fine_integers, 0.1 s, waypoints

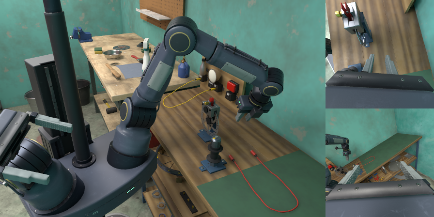R 286 -174 354, 66 69 -29, 64 -73 -26, 110. L 326 499 162, -43 24 -87, 58 81 -7, 30. Base. Camera 711 -287 664, -63 60 -49, 69 73 0
28591,-17432,35404,-20519,-5485,-13505,11000,32606,49934,16240,-8241,-24999,-1264,3011,0,0,0

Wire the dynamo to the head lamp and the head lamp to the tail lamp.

28572,-17426,35416,-20508,-5495,-13504,11000,36527,47250,13088,-6389,-25514,-640,3011,7,-3,-10
